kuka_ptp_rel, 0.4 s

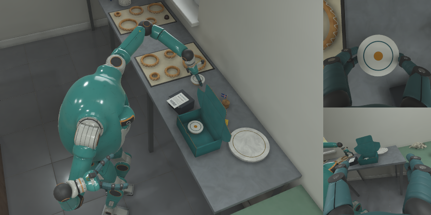R joints 0 32 93 134 -52 97 -95, 191 -402 312, 80 59 -11, 56 -80 -19, 126, tips 0 -75 146, 12 74 147, -12 74 147. L joints 85 93 -87 102 -101 60 -26, 501 470 70, 32 17 -93, 48 -88 1, 83, tips 0 54 146, 12 -47 147, -12 -45 147. Torso joints 473. Base. Camera 453 -1099 1548, -8 66 -75, 99 13 1

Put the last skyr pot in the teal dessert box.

R: PTP_REL {A1 0.01, A2 0.02, A3 -0.02, A4 0.06, A5 -0.02, A6 -0.04, A7 0.04}
L: PTP_REL {A1 4.37, A2 2.08, A3 4.79, A4 13.46, A5 3.85, A6 8.06, A7 3.47}
L: GRIP(68.1)
